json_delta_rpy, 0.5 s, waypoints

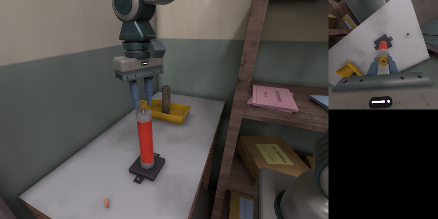R 492 -13 237, 1 -1 -100, 43 90 0, 27. Camera 255 323 424, 41 -79 -46, -89 -45 -1

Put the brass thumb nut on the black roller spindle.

{"arm": {"position": {"x": -0.3, "y": -0.2, "z": -10.0}, "rotation": {"roll": 0.0, "pitch": 0.0, "yaw": -7.2}, "grip": 0.16}}
